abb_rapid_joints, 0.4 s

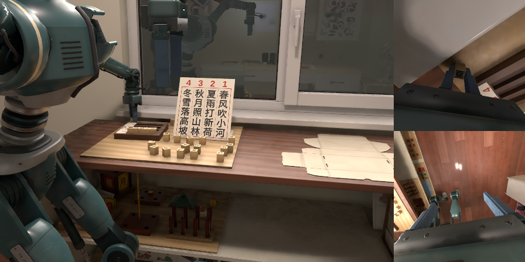R joints -26 134 39 109 -52 82 -140, 401 -262 391, 0 0 -100, 0 -100 0, 110. L joints 111 121 -132 56 -86 65 -24, 24 751 36, -1 0 -100, 62 -78 0, 23. Torso joints 380. Base. Camera 523 -895 478, -11 95 -28, 99 12 0
T_ROB_R: MoveAbsJ [-26.2,134.0,38.7,108.5,-51.9,81.8,-139.7], vmax, fine, tool0;
T_ROB_R: g_MoveTo 110.0;
T_ROB_L: MoveAbsJ [110.8,121.1,-131.6,55.8,-85.8,65.0,-23.7], vmax, fine, tool0;
T_ROB_L: g_MoveTo 23.1;
Set_torso [380.4];
Set_base [0.0,0.0,0.0];

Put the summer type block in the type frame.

T_ROB_R: MoveAbsJ [-26.2,133.9,38.7,108.6,-52.0,81.8,-139.7], vmax, fine, tool0;
T_ROB_L: MoveAbsJ [107.6,121.6,-128.2,58.1,-85.8,66.0,-22.5], vmax, fine, tool0;
T_ROB_L: g_MoveTo 0.0;
